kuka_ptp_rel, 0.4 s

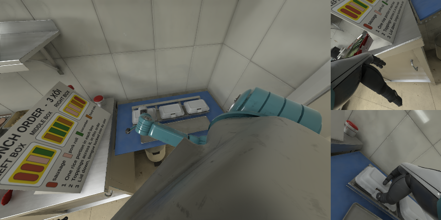R joints 4 14 -21 110 -35 -77 61, 463 -275 76, 26 -20 -94, 75 -57 33, 18, tips 16 21 124, 16 64 124, 6 43 69. L joints -29 21 -8 135 -1 -65 23, 281 237 41, 0 0 -100, -100 0 0, 96, tips 15 12 123, 21 -106 124, 4 -106 125. Torso joints 424. Base. Head -48 49. Camera 86 -57 627, 44 -48 -76, -74 -67 0

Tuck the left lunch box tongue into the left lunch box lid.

R: PTP_REL {A1 0.13, A2 0.55, A3 -0.54, A4 1.44, A5 0.40, A6 -1.49, A7 -0.24}
R: GRIP(20.5)
R: SET_thumb({thumb_x -1.3, thumb_y -7.5, thumb_z 1.6})
R: SET_index({index_x -1.5, index_y 9.4, index_z 2.8})
R: SET_middle({middle_x 0.1, middle_y -0.1, middle_z -0.4})
L: PTP_REL {A1 -0.02, A2 -0.01, A3 -0.01, A4 -0.05, A5 -0.02, A6 0.06, A7 0.00}
